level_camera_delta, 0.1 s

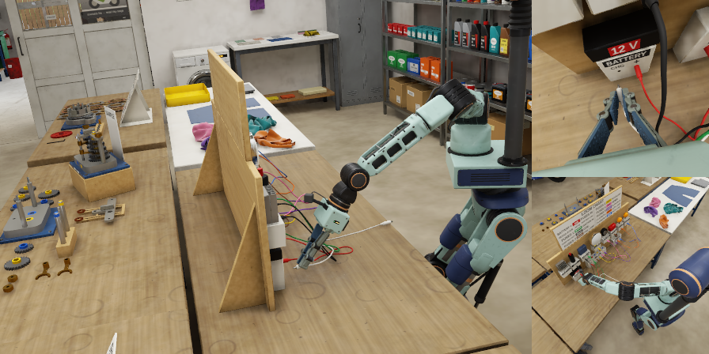R 35 788 1428, -56 82 -12, -20 0 98, 10. Base. Camera 855, -3 34 94, 100 10 0

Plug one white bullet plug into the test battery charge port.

R491499502500500502490 B500500500
